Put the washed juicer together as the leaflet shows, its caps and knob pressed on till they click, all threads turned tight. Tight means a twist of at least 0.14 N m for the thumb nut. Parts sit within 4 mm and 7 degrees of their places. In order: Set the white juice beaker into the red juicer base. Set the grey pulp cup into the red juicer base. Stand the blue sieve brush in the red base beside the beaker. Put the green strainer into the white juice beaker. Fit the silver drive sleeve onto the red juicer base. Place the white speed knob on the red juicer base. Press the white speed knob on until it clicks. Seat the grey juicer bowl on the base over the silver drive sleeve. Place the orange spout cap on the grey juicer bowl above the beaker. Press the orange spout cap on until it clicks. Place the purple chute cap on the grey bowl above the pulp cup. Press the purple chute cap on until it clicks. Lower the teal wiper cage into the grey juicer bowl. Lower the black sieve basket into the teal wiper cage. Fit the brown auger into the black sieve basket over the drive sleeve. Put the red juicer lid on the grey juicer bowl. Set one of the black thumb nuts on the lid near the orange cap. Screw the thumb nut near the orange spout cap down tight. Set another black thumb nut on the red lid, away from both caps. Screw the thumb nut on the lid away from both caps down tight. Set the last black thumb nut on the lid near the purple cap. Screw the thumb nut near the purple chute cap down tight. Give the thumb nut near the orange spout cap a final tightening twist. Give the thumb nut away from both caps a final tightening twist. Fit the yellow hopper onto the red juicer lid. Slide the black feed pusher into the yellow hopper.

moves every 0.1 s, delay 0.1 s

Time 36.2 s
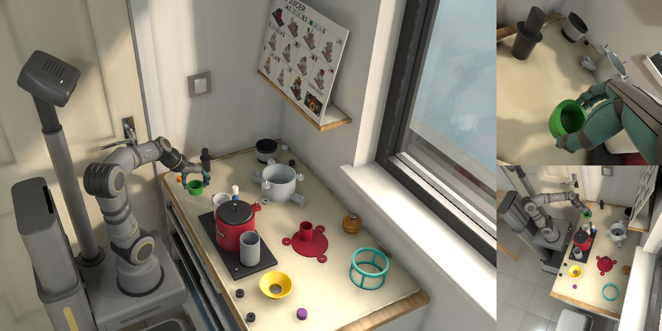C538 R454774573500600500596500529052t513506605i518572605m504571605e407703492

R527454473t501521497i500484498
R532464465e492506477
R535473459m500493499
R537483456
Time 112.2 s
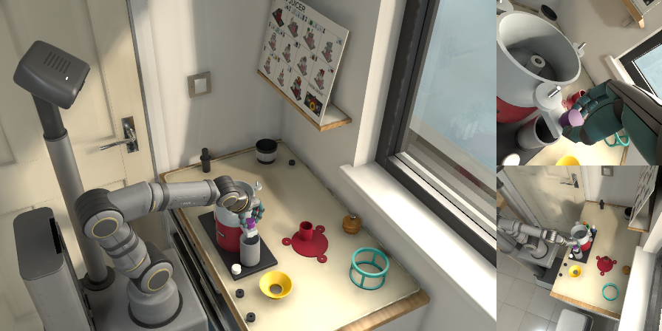C538 R502747498500600499568500573024t512520604i518557605m503556605e422681437

R501506502503500501500
R501509502
R501509501
R501506501
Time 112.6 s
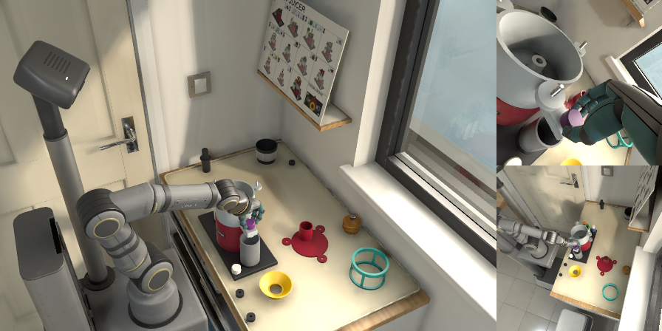C538 R502749499499600502568499573024t512520604i518557605m503556605e423681437

hold
hold
hold
R501501500t501509498i499494498m500498499
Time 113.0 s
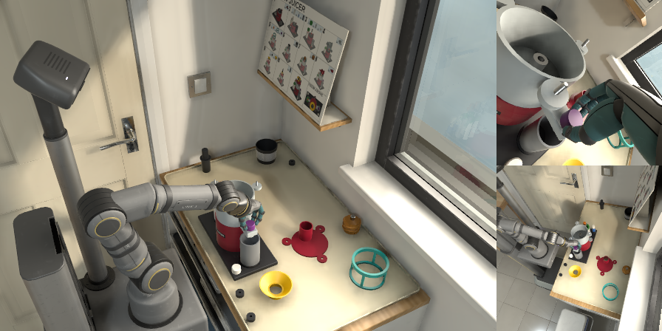C538 R502750499499600502568499573024t512520604i518557605m503556605e423681437

R501502500t500503500i500498500m500499500
Rt500499500i500501500m500501500
Rt500499500i500501500m500501500
Rt500498500i500502500m500502500
R501499500t500498500i500503500m500503500
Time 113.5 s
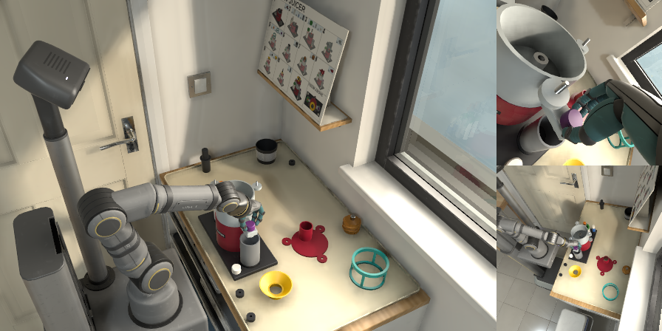C538 R502751499499600502568499573027t512518605i518558605m503557605e423680437

R501492499t500494500i500506500m500507500
R501485499i500507500m500508500
R501486500
R501492500
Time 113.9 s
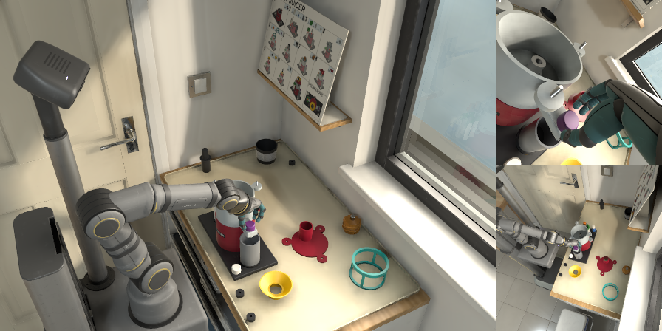C538 R502748499499600502568499573036t512514605i518564605m503563605e423681437

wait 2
Rt501500500
Rt501505500i499497500m500497500
R500501501499500500500t501507500i499495500m500495500
R500501502498500499500t500506500
